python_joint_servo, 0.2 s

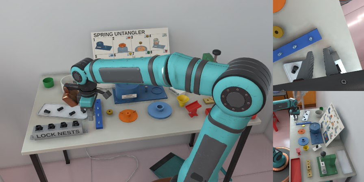R joints -36 -13 122 0 71 -29, 424 262 70, 0 0 -100, -90 44 0, 22. Base. Camera -351 371 771, 74 -30 -60, -38 -93 0
arm.servo_j([-0.622, -0.223, 2.124, 0.005, 1.238, -0.499])
arm.gripper.move(0.022)
base.move(0.000, 0.000, 0.000)

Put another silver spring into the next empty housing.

arm.servo_j([-0.573, -0.239, 2.179, -0.003, 1.196, -0.441])
